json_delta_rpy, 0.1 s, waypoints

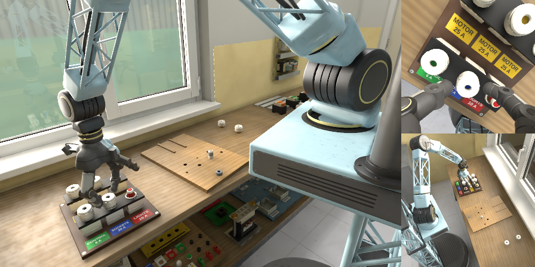R 553 393 102, 0 0 -100, 40 -92 0, 49, tips 0 -37 176, 30 124 157, 0 35 178, -30 125 157. Camera -50 644 544, 60 -69 -41, -77 -64 -5

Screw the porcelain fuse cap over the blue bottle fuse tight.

{"arm": {"position": {"x": -0.8, "y": 0.1, "z": 0.4}, "rotation": {"roll": 0.0, "pitch": 0.0, "yaw": 24.5}, "grip": 0.31, "thumb": {"thumb_x": 0.0, "thumb_y": 0.2, "thumb_z": 0.0}, "index": {"index_x": 0.0, "index_y": -0.4, "index_z": 0.3}, "middle": {"middle_x": 0.0, "middle_y": -0.6, "middle_z": 0.0}, "ring": {"ring_x": 0.0, "ring_y": 0.2, "ring_z": -0.1}}}
